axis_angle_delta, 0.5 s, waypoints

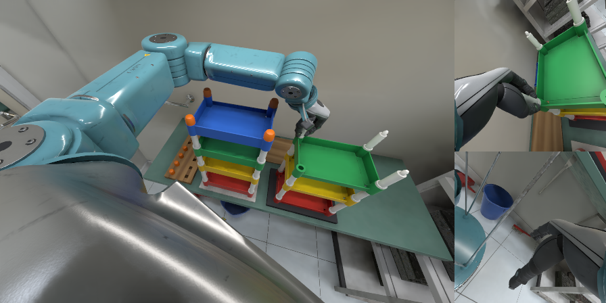R 128 -223 600, 4 -4 -100, 92 38 2, 96, tips 15 -12 123, 21 106 124, 4 106 125. L 505 65 1113, 6 5 -100, -83 55 -2, 9, tips 15 -32 124, 21 -57 124, 4 -56 123. Base. Head 38 53. Camera 92 46 1460, 47 37 -80, 62 -79 0

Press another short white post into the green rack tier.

right position: 0.1 0.0 0.0; rotation: 0.14 0.99 -0.06 0.1; thumb: 0.0 0.0 0.0; index: 0.0 0.0 0.0
left position: -0.1 0.1 0.1; rotation: 0.38 0.92 0.03 1.5; gripper: 1.2; thumb: 0.0 0.1 0.0; index: 0.0 -0.2 0.0; middle: 0.0 -0.2 0.0
base: 0.0 0.0 0.0
